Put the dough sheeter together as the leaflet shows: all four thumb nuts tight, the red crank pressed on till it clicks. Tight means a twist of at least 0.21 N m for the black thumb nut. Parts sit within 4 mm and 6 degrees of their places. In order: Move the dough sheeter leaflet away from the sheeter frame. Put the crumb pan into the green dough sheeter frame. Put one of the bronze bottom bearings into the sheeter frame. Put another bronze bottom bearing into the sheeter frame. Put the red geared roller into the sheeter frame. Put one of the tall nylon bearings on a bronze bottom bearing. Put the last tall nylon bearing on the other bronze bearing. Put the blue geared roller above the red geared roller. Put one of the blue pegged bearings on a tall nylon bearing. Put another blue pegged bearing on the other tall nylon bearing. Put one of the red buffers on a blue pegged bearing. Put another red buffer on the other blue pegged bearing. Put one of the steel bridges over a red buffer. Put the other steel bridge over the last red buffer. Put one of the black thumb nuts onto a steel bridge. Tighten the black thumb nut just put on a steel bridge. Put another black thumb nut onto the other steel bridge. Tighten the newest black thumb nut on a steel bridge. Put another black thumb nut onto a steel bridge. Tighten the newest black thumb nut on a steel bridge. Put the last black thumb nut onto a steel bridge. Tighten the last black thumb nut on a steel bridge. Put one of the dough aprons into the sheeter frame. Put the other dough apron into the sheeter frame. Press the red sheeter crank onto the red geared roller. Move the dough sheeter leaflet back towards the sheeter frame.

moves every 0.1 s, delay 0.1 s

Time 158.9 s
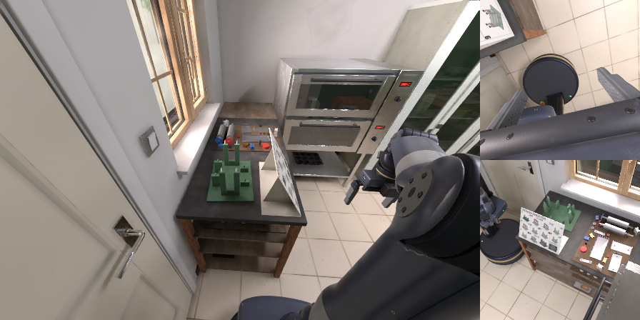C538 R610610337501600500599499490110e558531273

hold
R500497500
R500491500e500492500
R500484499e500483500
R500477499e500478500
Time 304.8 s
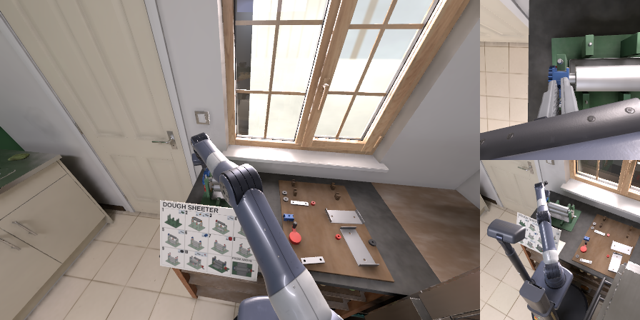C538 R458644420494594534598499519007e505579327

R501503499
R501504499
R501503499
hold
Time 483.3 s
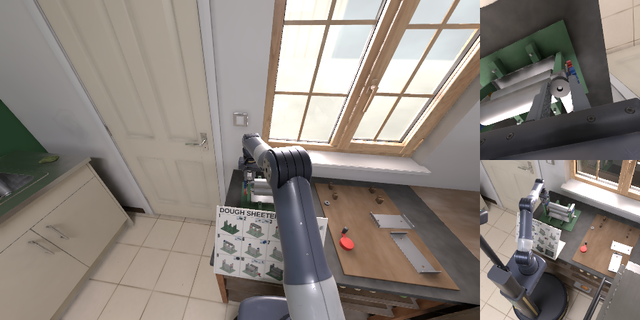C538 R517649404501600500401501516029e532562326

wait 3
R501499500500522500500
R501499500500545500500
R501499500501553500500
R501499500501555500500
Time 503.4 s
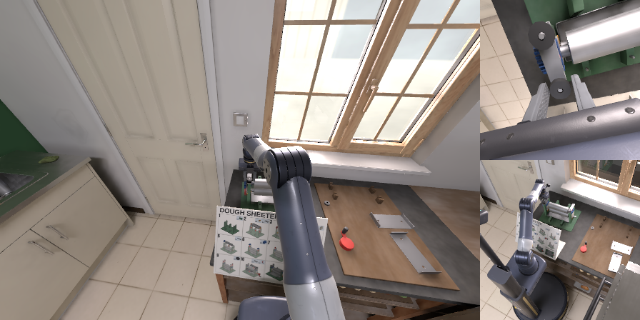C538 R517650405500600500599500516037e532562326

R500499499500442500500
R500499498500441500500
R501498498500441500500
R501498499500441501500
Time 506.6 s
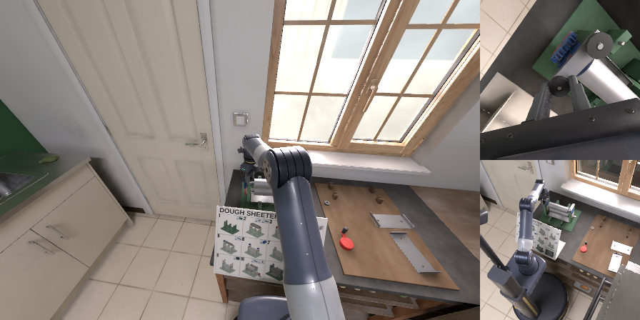C538 R517650404500600500574500567029e532562327

R500500501501555499500
R500500502501555499500
R500500502501554500500
R500499502501554500500
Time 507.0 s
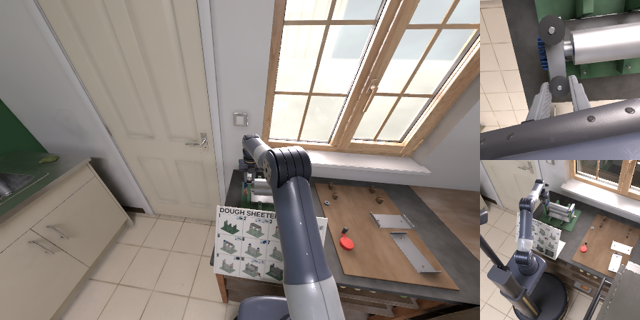C538 R517650404500600499600500491029e532562327

R501500502501555499500
R501500502501555499500
R501499502501554499500
R502499501501554499500
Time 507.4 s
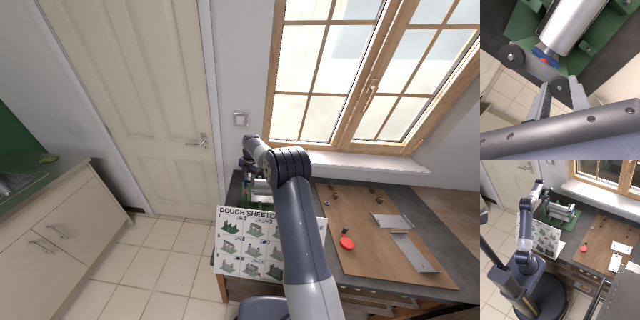C538 R517650404500600500561500421029e532562327

R502499501501555499500
R502499501500555499500
R502499501500555499500
R502499500500555499500
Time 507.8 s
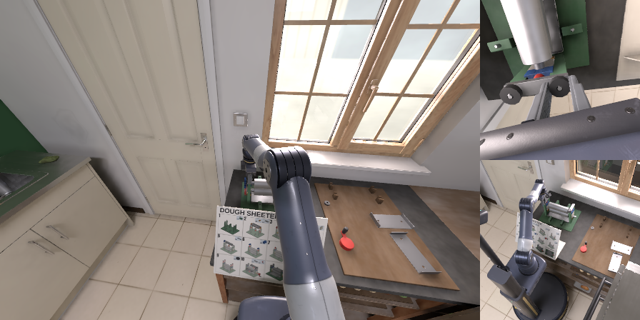C538 R517650404500600500484500401029e532562327

R502499500501555499500
R502499500501554499500
R502500499501554499500
R502499499500542499500
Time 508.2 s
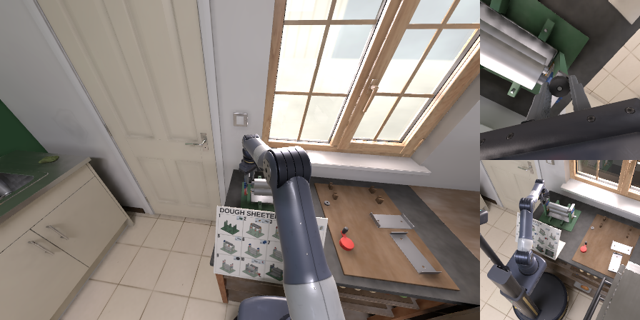C538 R517650404500600500417500445029e532562327

R502499499500520500500
R502499499500505500500
hold
hold
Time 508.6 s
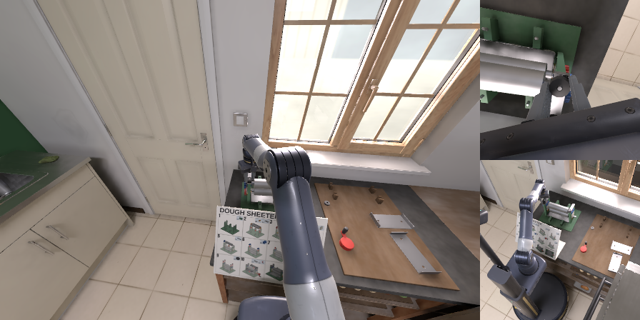C538 R517650405500600500408500461029e532562327

R501499499500500500510
R501499499500500500508
hold
hold
R501499498501487500500
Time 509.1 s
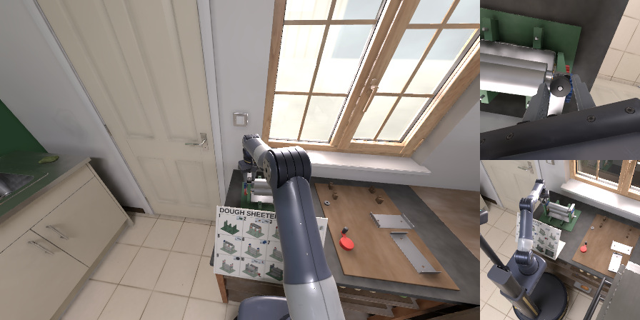C538 R517650405500600500408500461037e532562327

R501499499501465500500
R501499499500450500500
R500500499500445500500
R500499499500444501500
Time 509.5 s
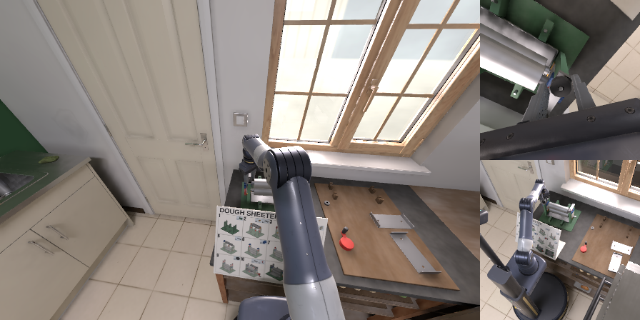C538 R517651405501600500442500418037e532562327

R501499499500444501500
R501499499500444500500
R501499498500445500500
R501499498500445500500
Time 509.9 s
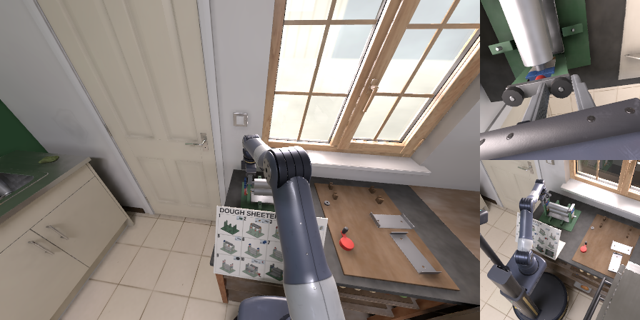C538 R517651405501600500522500402037e532562327

R501499499500445501500
R500499499500445501500
R501499499500444500500
R501499499500444500500
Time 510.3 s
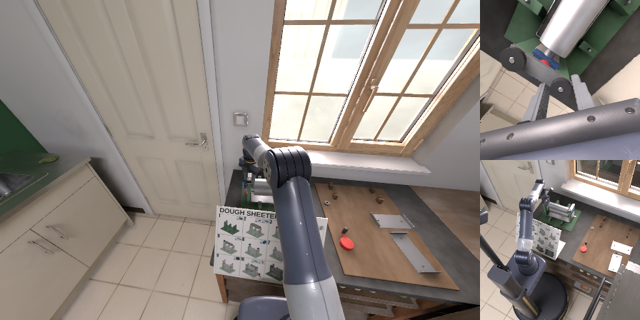C538 R517651404500600500587500451037e532562327

R501499499500444500500
R501499499500445500500
R500498498500445500500
R500499498500445501500
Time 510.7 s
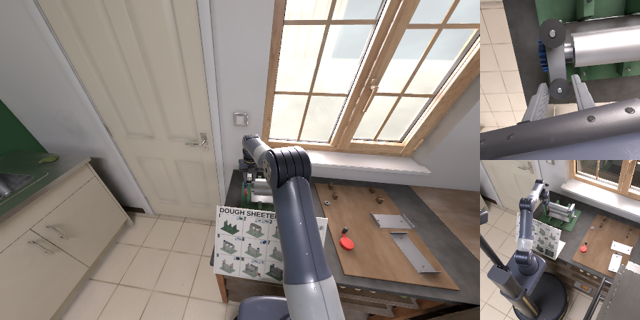C538 R517651405501600500595499532037e532562327

R501499499500444501500
R501499499500445500500
R501499499500445500500
R501499499500457500500
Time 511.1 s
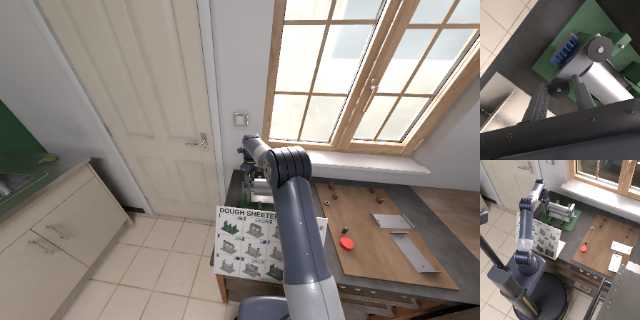C538 R517650404500600500540500592037e532562327

R501499499500479500500
hold
hold
R501499499500500500483
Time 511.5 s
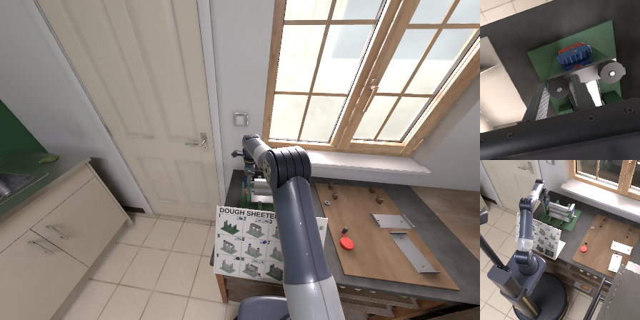C538 R517651405501600500512500599037e532562327

hold
hold
R501499500
R501499500501504500500
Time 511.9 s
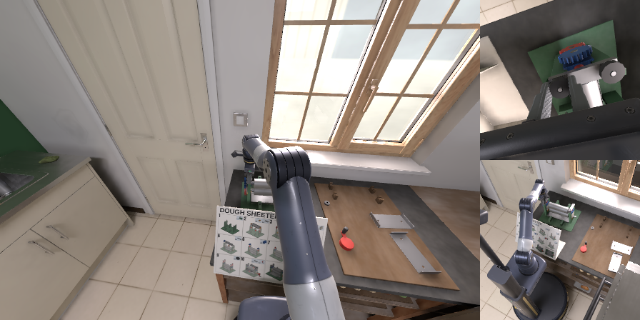C538 R517651404501600500511500599027e532562327

R501499500501523500500
R501499500501544500504
R501499500501553500500
R501499500500554499500
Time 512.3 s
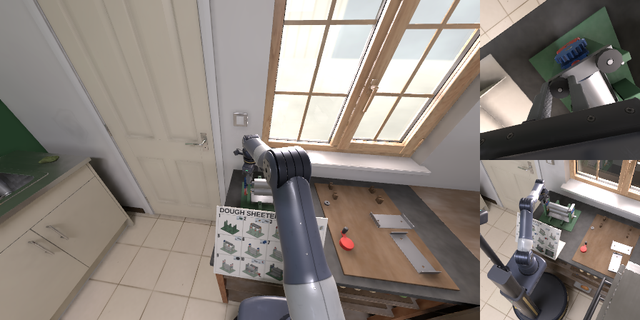C538 R517651404500600500553500585027e532562327

R501499500500554499500
R501499500501554499500
R501499500501553499500
R501499500501554499500
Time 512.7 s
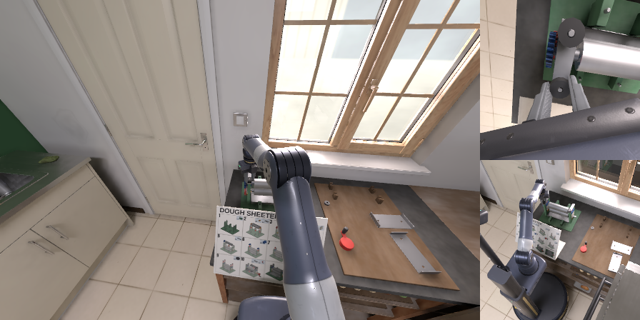C538 R517651404500600500598500520027e532562327

R501499500501554499500
R501499500500552499500
R501499500500543499500
R501499500500532499500
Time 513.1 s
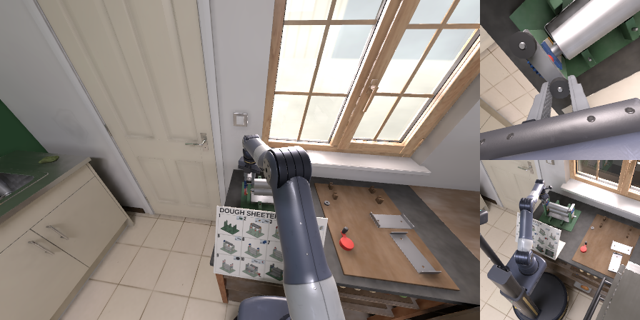C538 R517651404500600500584500445027e532562327

R501499500500527500500
R501499500500526500500
R500499500500526500500
R500499500500527499500
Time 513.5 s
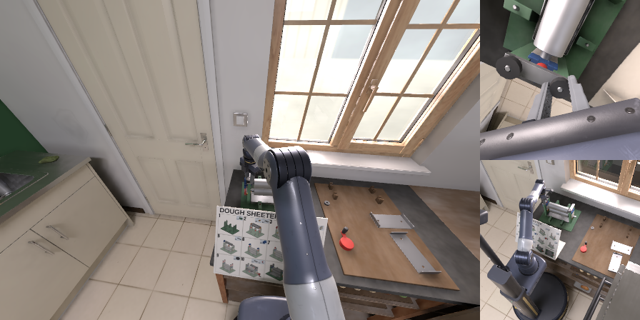C538 R517651404500600500555500416027e532562327

R500499500500527499500
R500499500500527500500
R500499500501528500500
R500499500501527500490
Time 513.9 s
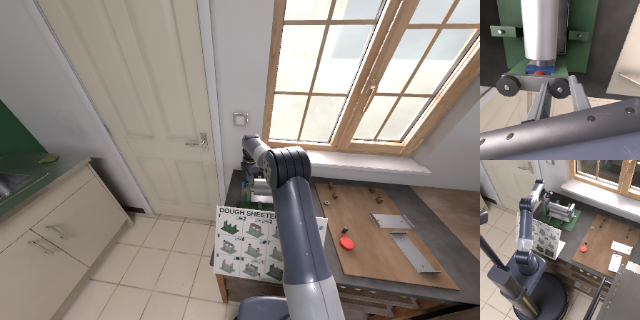C538 R517651404501600499519499402030e532562327

R499499500501520500500
R500499500501513500500
R500499500500510500500
R500499500500509501500
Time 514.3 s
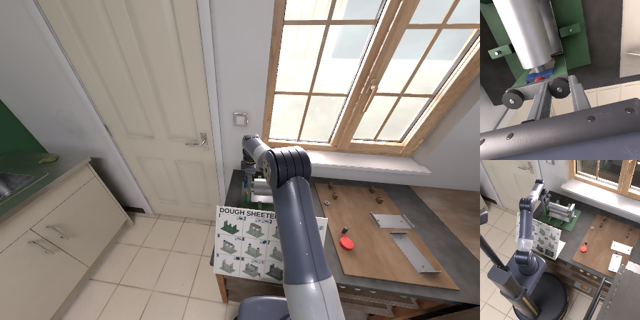C538 R517651404501600500493500400029e532562327

R500499500501509501500
R501499500501508500500
R501499500500505500500
R500499500
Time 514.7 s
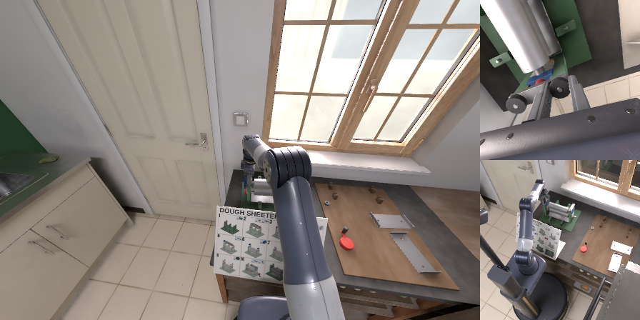C538 R517651404500600500480500402028e532562327

hold
hold
R500499500501510500500
R500499500501519500500
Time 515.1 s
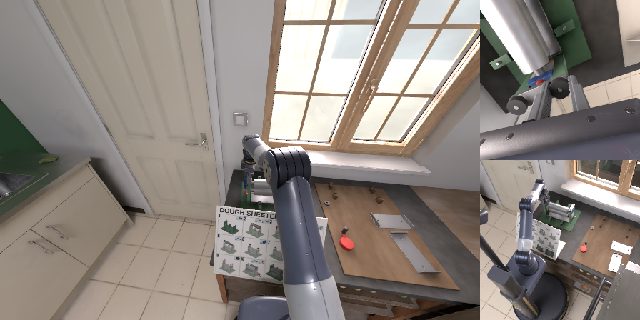C538 R517651404500600500473500404027e532562327

R501499500500514500504
R501499500
hold
hold
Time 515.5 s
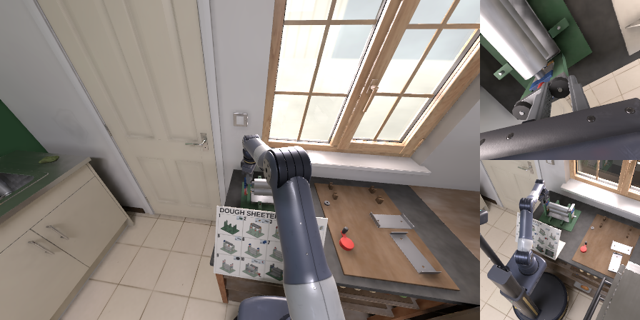C538 R517651404500600500462500407027e532562327

hold
hold
R501499499500500500500
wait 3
R501499499500500500510
hold
hold
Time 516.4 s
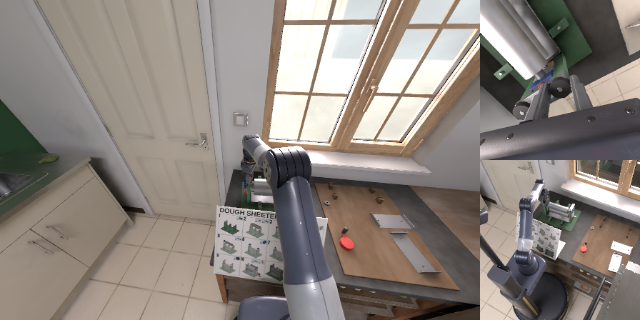C538 R517651404500600500462500407037e532562327

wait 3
R500497499
R500493500
R501486500501501500500
R504476500501500500500
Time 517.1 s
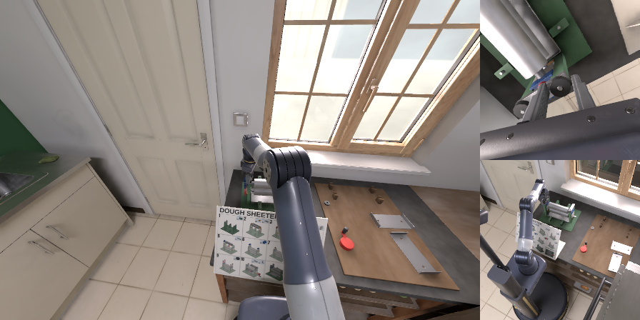C538 R517649404500600500462500407037e532561326

R510470502500495500500
R521472506500488500500
R534480511500480500500
R549491514500472500500
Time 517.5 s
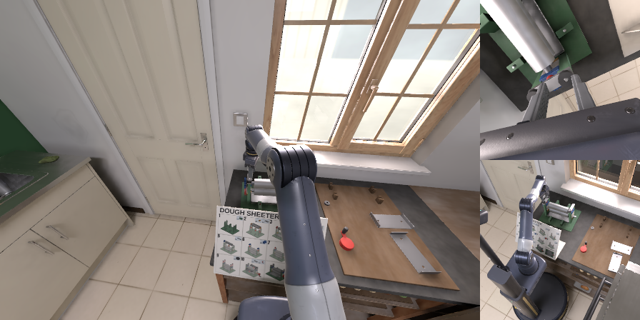C538 R523638407501600500474501404037e536560325

R559501515500467501500
R564506513500464501500
R565507510500463500500
R565507507501464500500
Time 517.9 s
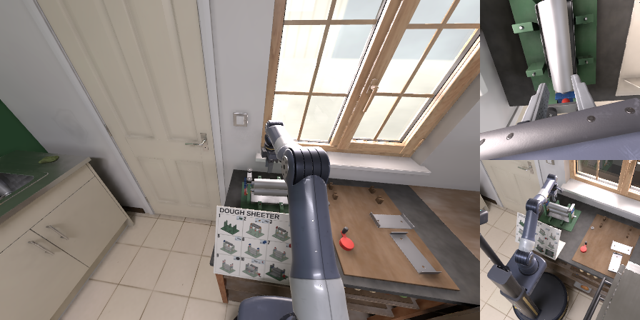C538 R549638413500600500524500403037e549565330

R565507503501464500500
R567508499500464500500
R566507496500465499500
R566507493501464499500
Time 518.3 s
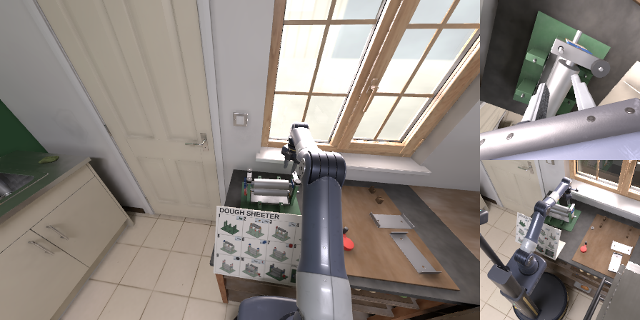C538 R577642414500600500570500429037e562571332

R565507490501464500500
R564507486500465500500
R564508482500465500500
R562507480501466500500
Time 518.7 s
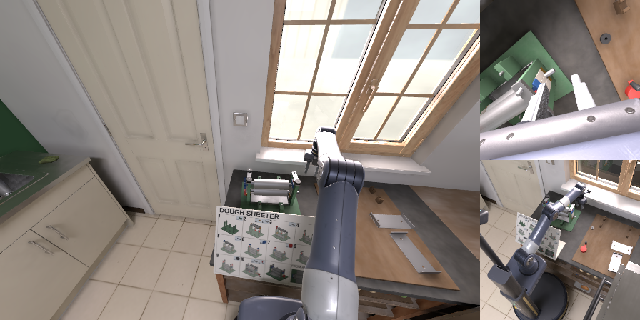C538 R606645410500600500597500475037e577577331

R556512479501469499500
R546521481500474499500
R533533485500480499500
R519547491500488499500
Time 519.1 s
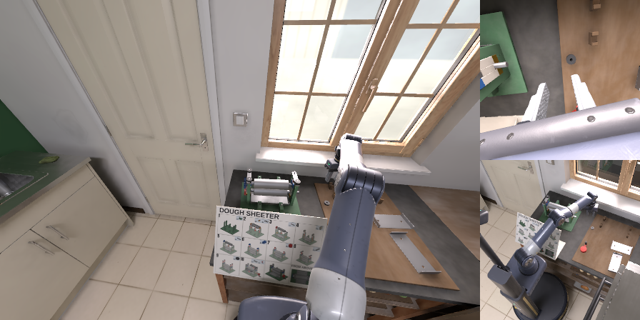C538 R628653402500600500598500517037e587582329

R507555495500495500500
R502555498
R500546499
R499532499
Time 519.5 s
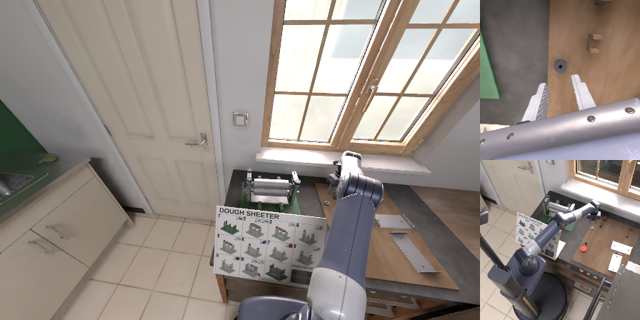C538 R632676400499600500597500525037e590592331

R499518499
R500507499
hold
hold
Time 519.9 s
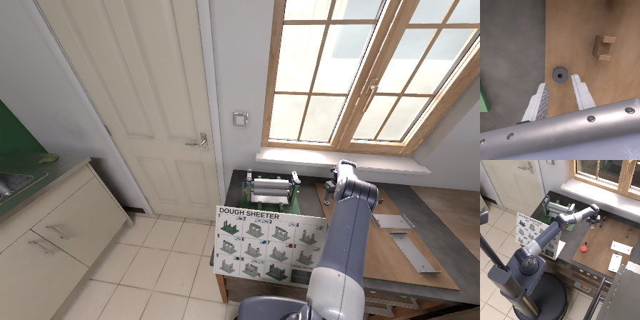C538 R632683400500600500597500525037e591595332

R499499499
hold
R499499499500500500503
hold
R500500500
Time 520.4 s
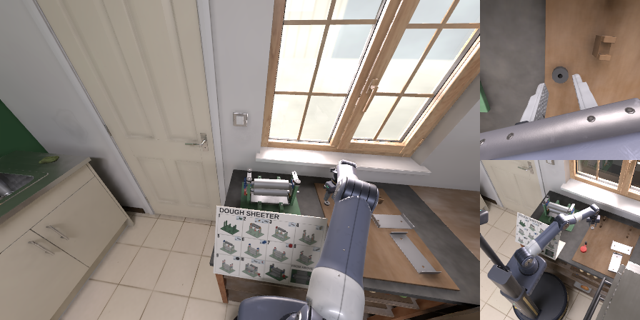C538 R632683400500600500597500525040e591595332

R500504500
R500509499
R500513499
R500517499
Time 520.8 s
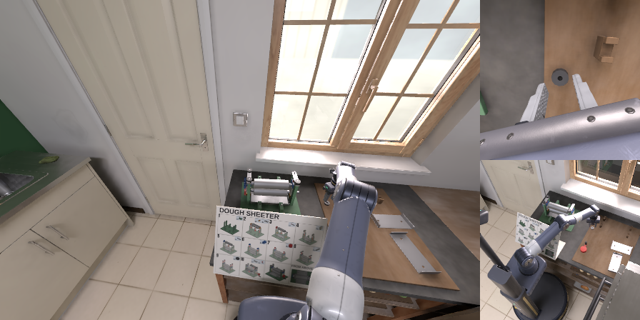C538 R632687400500600500597500525040e591597333

R500518500
R500515500
R500510499
R500505499
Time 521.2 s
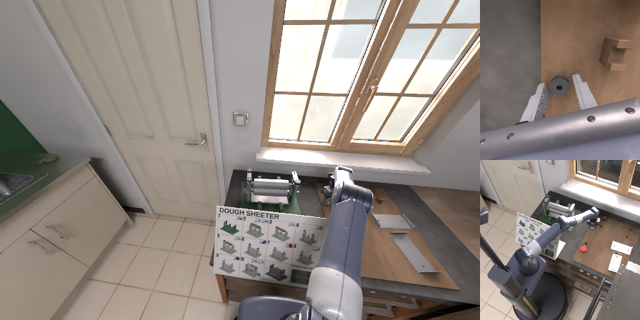C538 R632694400500600500597500525040e592602334

hold
R499500499
hold
hold
hold
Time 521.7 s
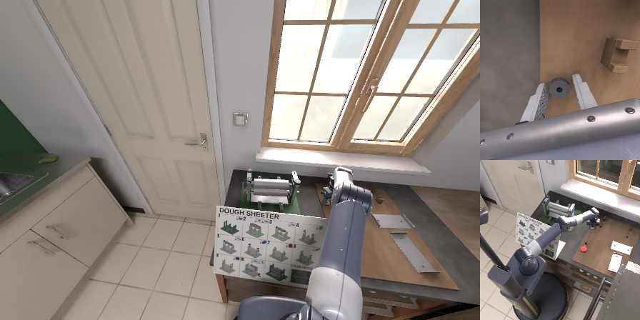C538 R632695400500600500597500525040e592602334

hold
R499499499
R498499499
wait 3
R500499500501500500478
hold
